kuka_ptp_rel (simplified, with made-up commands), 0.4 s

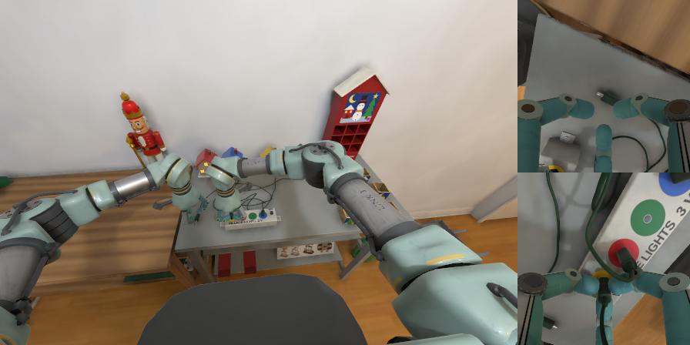R joints 82 1 -105 76 -120 88 50, 498 51 44, -1 -2 -100, -100 0 1, 12, tips 0 -14 130, 13 7 131, -11 7 130. L joints 70 35 -83 91 -139 103 76, 522 194 46, -1 0 -100, 60 80 -1, 23, tips 0 20 132, 17 -10 133, -17 -10 133. Torso joints 419. Base. Camera 109 -8 639, 72 -8 -69, -11 -99 0

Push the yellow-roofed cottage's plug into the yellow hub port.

R: PTP_REL {A1 0.56, A2 0.33, A3 0.16, A4 0.83, A5 0.11, A6 0.37, A7 0.23}
R: GRIP(56.5)
R: SET_thumb({thumb_x 0.0, thumb_y -19.3, thumb_z 8.5})
R: SET_index({index_x 22.8, index_y 12.9, index_z 12.5})
R: SET_middle({middle_x -22.6, middle_y 13.0, middle_z 12.3})
L: PTP_REL {A1 -3.34, A2 -1.21, A3 -0.11, A4 -3.17, A5 -1.05, A6 -3.67, A7 0.15}
